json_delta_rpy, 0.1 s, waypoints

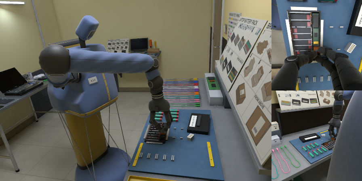R 745 -104 870, 7 2 -100, 94 34 7, 0, tips 0 -10 175, 15 12 179, -15 4 176. Base. Camera 1243 -868 1454, -61 71 -36, 78 62 -10

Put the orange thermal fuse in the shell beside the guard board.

{"arm": {"position": {"x": -0.7, "y": -0.3, "z": -4.8}, "rotation": {"roll": 0.0, "pitch": -0.2, "yaw": 0.3}, "thumb": {"thumb_x": 0.0, "thumb_y": 6.5, "thumb_z": -2.9}, "index": {"index_x": 0.0, "index_y": -8.0, "index_z": -3.2}, "middle": {"middle_x": 0.0, "middle_y": -1.5, "middle_z": -0.7}}, "base": {"forward": -0.1, "left": 0.1, "turn_left": 0.0}}
